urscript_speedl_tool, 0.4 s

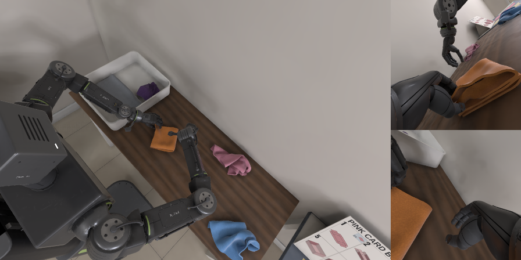R 81 967 465, 0 100 0, 32 0 95, 22, tips 13 21 104, 18 56 105, 3 57 105, -10 58 102, -23 60 92. L -85 993 511, 40 91 1, -91 40 -1, 17, tips 13 -25 104, 18 -54 105, 4 -54 105, -11 -55 102, -24 -55 92. Base. Camera 1828, 11 89 45, 99 -13 0

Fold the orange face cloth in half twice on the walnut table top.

speedl(in_tool([0.000, 0.000, 0.000, 0.00, 0.00, 0.00]), a=5) # right
rq_move(185) # right
set_thumb([0.000, 0.000, 0.000]) # right
set_index([0.000, 0.000, 0.000]) # right
set_middle([0.000, 0.000, 0.000]) # right
set_ring([0.000, 0.000, 0.000]) # right
set_little([0.000, 0.000, 0.000]) # right
speedl(in_tool([-0.005, 0.014, -0.006, 0.00, -0.01, -0.04]), a=5) # left
rq_move(159) # left
set_thumb([0.000, 0.008, 0.000]) # left
set_index([0.000, -0.011, 0.000]) # left
set_middle([0.000, -0.012, 0.000]) # left
set_ring([0.000, -0.014, 0.000]) # left
set_little([0.001, -0.017, 0.000]) # left
set_base([0.000, 0.000, 0.000])
